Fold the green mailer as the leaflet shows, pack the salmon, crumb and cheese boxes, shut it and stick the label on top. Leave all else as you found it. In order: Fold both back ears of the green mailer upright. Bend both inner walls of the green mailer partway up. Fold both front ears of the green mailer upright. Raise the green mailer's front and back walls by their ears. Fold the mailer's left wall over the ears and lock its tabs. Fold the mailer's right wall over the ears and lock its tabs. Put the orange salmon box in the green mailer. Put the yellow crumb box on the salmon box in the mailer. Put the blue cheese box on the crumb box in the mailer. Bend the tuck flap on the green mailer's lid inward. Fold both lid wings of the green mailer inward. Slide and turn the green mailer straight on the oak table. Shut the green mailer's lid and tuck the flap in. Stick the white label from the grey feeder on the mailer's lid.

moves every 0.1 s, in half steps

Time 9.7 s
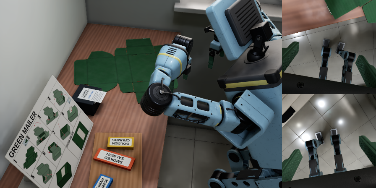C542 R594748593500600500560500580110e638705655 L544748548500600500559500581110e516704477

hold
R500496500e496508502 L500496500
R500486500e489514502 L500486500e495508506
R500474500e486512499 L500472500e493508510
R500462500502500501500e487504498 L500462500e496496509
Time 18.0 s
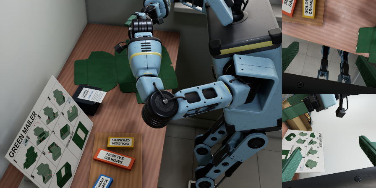C542 R485690547454502411480402508110e545689665 L502708511500600500509500600110e516681440

R409614595496562416500e517508515
R422620609499564420500e515510513
R434626622502566425500e513508512
R442620638506570430500e513502509
R446612656508572434500e510502507
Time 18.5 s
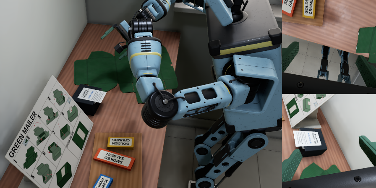C542 R466722579427548451433437539110e549691669 L502708511500600500509500600110e516681440

R449596670509570443500e506502505
R454580674512564449500e503506502
R462550662511556461500e500502500
R473536643511548468500e497502498
R484528632507542470500e497504498
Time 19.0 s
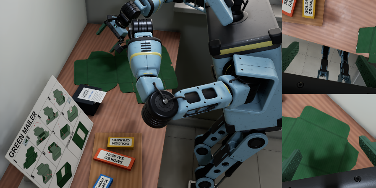C542 R456741619438578493441460570110e551692669 L502708511500600500509500600110e516681440

R492520620504536474500e497502498
R502520613503534472500e497502498
R512518600500530473500
R517516589496528475500
R524516579495526476500
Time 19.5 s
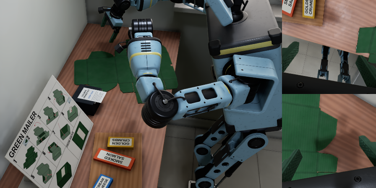C542 R457747651464593511459474587110e550693669 L502708511500600500509500600110e516681440

R528514570495524476500
R527510562492522477500
R527508552492520480500
R527508544491516481500
R529508538492514484500
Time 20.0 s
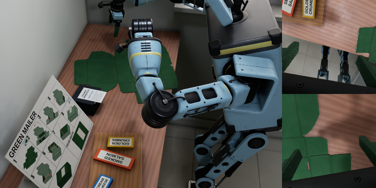C542 R465749667485599509473487595110e550693669 L502708511500600500509500600110e516681440

R527506532491514486500
R523504526492512487500
R519502521493510490500
R517502517494508491500
R515502516495506494500
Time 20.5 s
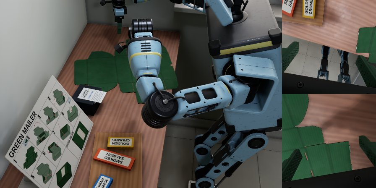C542 R471750674497600503482497598110e550693669 L502708511500600500509500600110e516681440

R510502510496504495500
R507502507498504496500
R503500502
R502500501498500499500
hold
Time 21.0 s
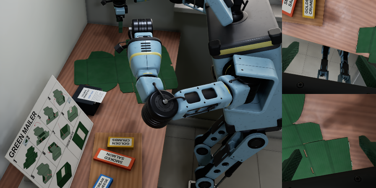C542 R473751676500600500485500599110e550693669 L502708511500600500509500600110e516681440

hold
hold
L499502502
L493508510500498500500
L483518527500496500500
L473530544501494498500e480524542
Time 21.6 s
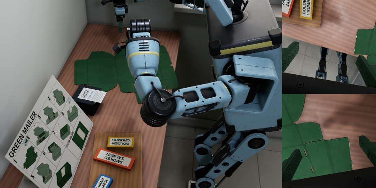C542 R473751676500600500485500599110e549693668 L499711515500600500507500600110e515681443

L464544563503492500500e475538558
L461558578503488500500e474546570
R500500500 L464570587500486500500e476552581
L469580594500486500500e481560588
L476584598502486501500e489562591
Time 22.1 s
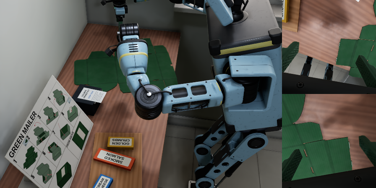C542 R473751676500600500485500599110e549693668 L490729537501600501495499600110e509694463

L485586595500488500500e497560589
L496584588499488502500e504558584
L503574578499490502500e508552575
L506560564499492502500e512542563
L506544546499494502500e512530545
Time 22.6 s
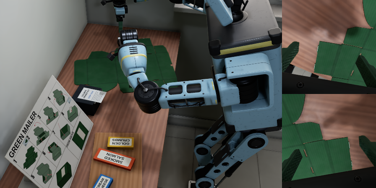C542 R473750676500600500485500599110e550693668 L490748558501600500486500599110e510709484

L505526528
L503514512
hold
hold
R500538500500502500460 L500538500502500501460e499502492
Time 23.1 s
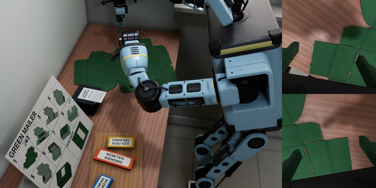C542 R473751676500600500485500599109e549693668 L490751560500600500485500599110e511711488

R500580500500502500460 L500578500500500503460e504516491
R502604501500500500460 L500602500500498500460e511538495
R499602502500500500460 L499602502500498500460
R500592503500500500471 L502592501500500500469
R500572500 L502572501
